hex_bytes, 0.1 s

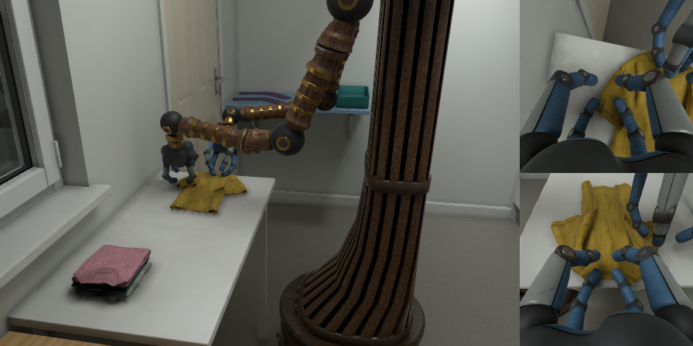R -173 688 1707, -16 58 -80, -61 58 54, 38, tips 0 -29 179, 29 0 178, 0 29 179, -28 0 179. L -309 683 1651, -1 88 48, 70 -33 63, 52, tips 0 35 179, 36 0 179, 0 -36 179, -35 0 179. Base. Camera 1521, 0 38 92, 100 1 0

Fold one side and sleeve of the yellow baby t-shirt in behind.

800800800800800800C908008008008008008008008008008008008007F97FC815800800800BBB800800800800800800800800800800800800800800800
